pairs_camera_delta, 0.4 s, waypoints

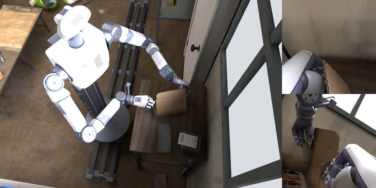R 84 57 1446, 77 29 58, 63 -14 -76, 0, tips 21 44 80, 19 37 119, 6 43 74, -10 41 66, -22 39 60. L 292 11 1443, 15 87 47, -96 25 -14, 0, tips 16 -41 124, 21 -54 125, 5 -53 125, -12 -52 122, -27 -51 110. Base. Camera 1435, -3 -47 -88

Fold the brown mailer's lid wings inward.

R: position x=-2 y=-4 z=+26 thumb thumb_x=+1 thumb_y=+0 thumb_z=+0 index index_x=-1 index_y=+2 index_z=+1 middle middle_x=+0 middle_y=+0 middle_z=+0 ring ring_x=+0 ring_y=+0 ring_z=+1 little little_x=+0 little_y=+0 little_z=+0 | L: position x=-4 y=-7 z=+30 rotation rx=-16.2 ry=+2.9 rz=-1.0 thumb thumb_x=+0 thumb_y=-20 thumb_z=-9 index index_x=-1 index_y=+11 index_z=-4 middle middle_x=+0 middle_y=+7 middle_z=-3 ring ring_x=+0 ring_y=+2 ring_z=-1 little little_x=+0 little_y=+0 little_z=+0 | base forward=+0 left=+0 turn_left=+0.0
